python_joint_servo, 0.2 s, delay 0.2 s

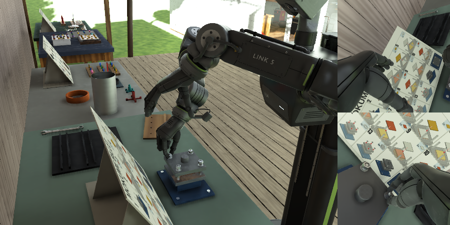R joints 105 3 -112 91 66 -54 77, 519 126 99, 0 0 -100, 91 42 0, 1, tips 7 30 105, 17 49 106, 6 38 64, -8 34 56, -18 34 50. L joints 131 61 -110 99 101 -68 18, 539 272 312, 0 0 -100, -94 34 0, 81, tips 13 10 103, 18 -89 104, 3 -90 105, -11 -90 102, -24 -88 86. Torso joints 687. Base. Camera 641 927 619, -13 -90 -42, -99 15 0
right.servo_j([1.826, 0.045, -1.954, 1.590, 1.153, -0.949, 1.351])
right.gripper.move(0.001)
right.move_thumb(0.007, 0.030, 0.105)
right.move_index(0.017, 0.049, 0.106)
right.move_middle(0.006, 0.038, 0.064)
right.move_ring(-0.008, 0.034, 0.056)
right.move_little(-0.018, 0.034, 0.050)
left.servo_j([2.294, 1.057, -1.927, 1.728, 1.755, -1.178, 0.319])
left.gripper.move(0.081)
left.move_thumb(0.013, 0.010, 0.103)
left.move_index(0.018, -0.089, 0.104)
left.move_middle(0.003, -0.090, 0.105)
left.move_ring(-0.011, -0.090, 0.102)
left.move_little(-0.024, -0.088, 0.086)
torso.move(0.687)
base.move(0.000, 0.000, 0.000)

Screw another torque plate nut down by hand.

right.servo_j([1.827, 0.044, -1.954, 1.591, 1.152, -0.951, 1.353])
right.gripper.move(0.004)
right.move_thumb(0.014, 0.026, 0.104)
right.move_index(0.013, 0.051, 0.106)
right.move_middle(0.006, 0.037, 0.063)
right.move_little(-0.017, 0.034, 0.049)
left.servo_j([2.295, 1.060, -1.927, 1.730, 1.755, -1.179, 0.319])
